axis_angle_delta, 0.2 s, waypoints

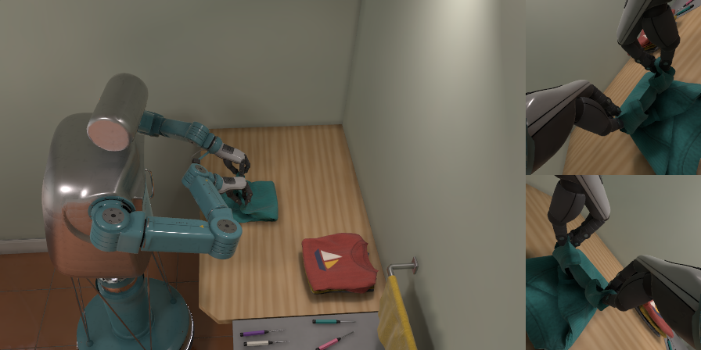R 459 68 864, 28 -2 -96, 95 17 28, 1, tips 14 36 125, 20 52 126, 4 52 127. L 469 196 864, 28 -2 -96, -91 31 -28, 0, tips 14 -37 124, 24 -49 125, 3 -48 125. Base. Camera 337 -1163 2220, 11 70 -71, 99 -14 2

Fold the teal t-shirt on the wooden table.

right position: -1.1 0.1 -1.1; rotation: -0.08 -1.00 0.00 1.1; gripper: 0.0; thumb: 0.2 2.1 -0.8; index: -0.1 -1.4 -0.6; middle: 0.1 -0.8 -0.4
left position: -1.0 0.1 -1.1; rotation: -0.08 -1.00 0.00 1.1; thumb: 0.3 -1.9 -0.7; index: -0.5 1.3 -0.6; middle: 0.1 0.6 -0.3
base: 0.0 0.0 0.0
